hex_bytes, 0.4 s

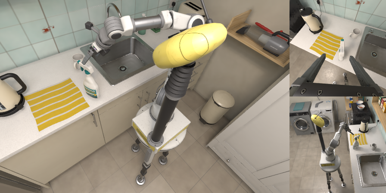R -206 545 622, -52 83 22, 51 9 85, 80. Camera 906, 8 80 60, 99 -10 0

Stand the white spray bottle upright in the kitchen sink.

7D789F9AE77F7796FF000
